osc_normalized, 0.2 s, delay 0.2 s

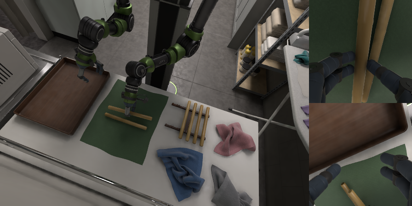R 481 -227 999, 0 0 -100, -94 35 0, 60, tips 0 -39 145, 12 38 147, -12 38 147. L 563 6 906, 21 2 -98, 97 8 21, 16, tips 0 17 145, 12 -16 146, -12 -16 146. Base. Camera 864 177 1628, -48 -8 -87, -32 94 9

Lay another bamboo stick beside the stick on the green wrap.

[0.000, 0.000, 0.000, 0.000, 0.000, 0.000, 0.05, 0.000, 0.000, 0.000, 0.000, 0.000, 0.000, 0.000, 0.000, 0.000, -0.002, -0.004, -0.063, 0.006, 0.004, -0.022, 0.98, 0.000, 0.000, 0.000, 0.000, 0.000, 0.000, 0.000, 0.000, 0.000, 0.000, 0.000, 0.000]
